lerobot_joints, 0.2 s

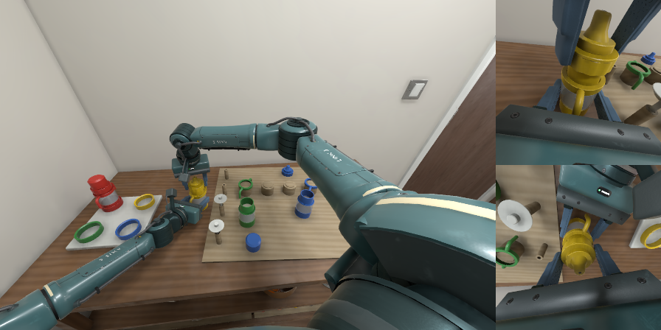R joints 91 27 -95 75 -98 81 -115, 592 -159 938, 19 -5 -98, 29 96 0, 57. L joints 61 6 -92 67 -12 -15 -99, 593 -157 865, 63 -72 -30, -76 -66 -1, 57. Torso joints 388. Base. Head -35 34. Camera 102 -51 1335, 68 -47 -56, -57 -82 0
{"right_j1.pos": 90.6, "right_j2.pos": 27.4, "right_j3.pos": -94.8, "right_j4.pos": 74.6, "right_j5.pos": -98.5, "right_j6.pos": 80.7, "right_j7.pos": -115.0, "right_grip.pos": 52, "left_j1.pos": 61.3, "left_j2.pos": 6.4, "left_j3.pos": -91.6, "left_j4.pos": 67.2, "left_j5.pos": -12.4, "left_j6.pos": -15.3, "left_j7.pos": -99.2, "left_grip.pos": 52, "t1.pos": 387.7, "forward.pos": 0.0, "left.pos": 0.0, "turn_left.pos": 0.0, "pan.pos": -34.8, "tilt.pos": 33.9}

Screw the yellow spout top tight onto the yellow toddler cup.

{"right_j1.pos": 90.1, "right_j2.pos": 27.3, "right_j3.pos": -95.0, "right_j4.pos": 74.5, "right_j5.pos": -98.7, "right_j6.pos": 80.3, "right_j7.pos": -114.9, "right_grip.pos": 43, "left_j1.pos": 61.3, "left_j2.pos": 6.4, "left_j3.pos": -91.6, "left_j4.pos": 67.1, "left_j5.pos": -12.4, "left_j6.pos": -15.3, "left_j7.pos": -99.2, "left_grip.pos": 43, "t1.pos": 387.7, "forward.pos": 0.0, "left.pos": 0.0, "turn_left.pos": 0.0, "pan.pos": -34.7, "tilt.pos": 33.9}
